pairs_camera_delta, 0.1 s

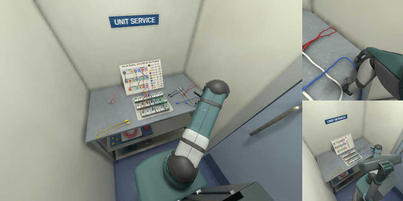R 471 9 1004, -18 46 87, 82 -41 39, 39, tips 15 9 109, 15 84 110, 6 43 74. Base. Head -19 47. Camera 740, 0 -68 -73

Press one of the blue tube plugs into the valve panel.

position x=+0 y=-10 z=-10 grip=+3 thumb thumb_x=+0 thumb_y=-3 thumb_z=+0 index index_x=+0 index_y=-1 index_z=+1 middle middle_x=+0 middle_y=+0 middle_z=+0 | base forward=+0 left=+0 turn_left=+0.0
